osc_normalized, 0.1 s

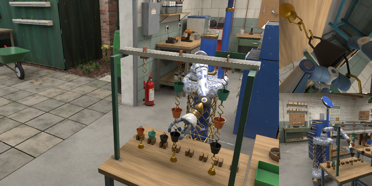R 792 105 211, 69 -36 -63, 58 -25 77, 68, tips 0 28 102, 42 25 147, -42 24 147. Base. Camera 1873 475 910, -81 -46 -37, -49 87 0

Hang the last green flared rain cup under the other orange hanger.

[-0.111, 0.036, -0.003, 0.005, 0.009, 0.007, 0.05, 0.000, 0.000, 0.000, 0.000, 0.000, 0.000, 0.000, 0.000, 0.000, 0.000, 0.000, 0.000]
